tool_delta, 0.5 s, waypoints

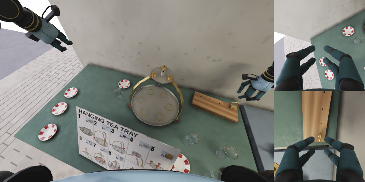R 608 471 335, -1 100 0, 38 1 92, 24, tips 19 -20 131, 19 20 131, -19 20 131, -19 -20 131. L -327 225 451, 0 77 64, 71 45 -54, 21, tips 19 18 131, 19 -18 131, -19 -18 131, -19 18 131. Base. Head 0 52. Camera 634, 0 79 61, 100 0 0

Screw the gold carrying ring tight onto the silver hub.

R483502573499499511501t500499500i500500500m500500500r500500500 L500500500500500500501t500500500i500499500m500499500r500500500 B500500500
